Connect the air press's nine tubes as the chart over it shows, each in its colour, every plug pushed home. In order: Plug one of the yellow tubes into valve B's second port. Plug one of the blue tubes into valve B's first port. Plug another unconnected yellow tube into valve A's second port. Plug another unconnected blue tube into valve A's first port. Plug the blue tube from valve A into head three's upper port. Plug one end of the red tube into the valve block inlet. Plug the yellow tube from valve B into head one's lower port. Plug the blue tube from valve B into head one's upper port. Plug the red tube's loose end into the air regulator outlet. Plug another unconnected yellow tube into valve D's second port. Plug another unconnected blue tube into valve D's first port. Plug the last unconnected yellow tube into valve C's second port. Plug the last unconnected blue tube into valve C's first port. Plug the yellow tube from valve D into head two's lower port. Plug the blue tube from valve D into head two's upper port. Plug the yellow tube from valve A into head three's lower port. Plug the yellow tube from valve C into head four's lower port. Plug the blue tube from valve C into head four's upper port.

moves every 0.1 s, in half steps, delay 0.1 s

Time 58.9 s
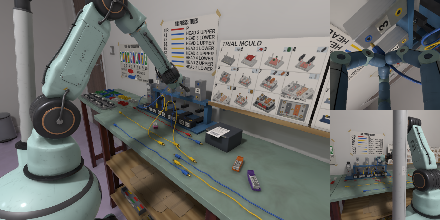C520 R514550507518534592408539504001t500493630i509503633m492503633e455469411

R504500504
R506502506498500502500
R508502506498500504500
R508500506498500504500
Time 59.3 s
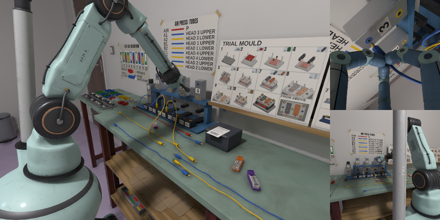C520 R515551508518535592407537504001t500493630i509503633m492503633e455470412

R508500506
R506500506
R506500506
R508500506
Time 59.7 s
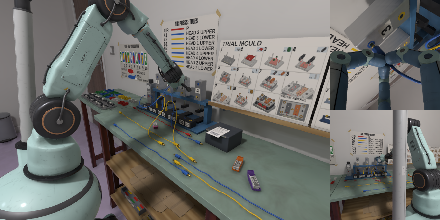C520 R517551509517536592407537503001t500493630i509503633m492503633e456470412

R508500508
R510500508
R510500510
R510500510
